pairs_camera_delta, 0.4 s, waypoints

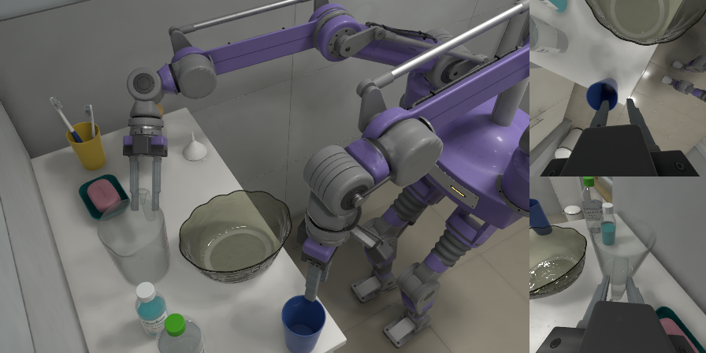R -241 57 935, 0 100 -4, -100 0 0, 29. L 85 177 764, -4 72 69, 50 -58 64, 32. Camera 827, 0 -67 -74

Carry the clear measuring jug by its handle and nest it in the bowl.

R: position x=+1 y=-2 z=-2 rotation rx=+0.0 ry=+0.2 rz=+0.2 grip=-29
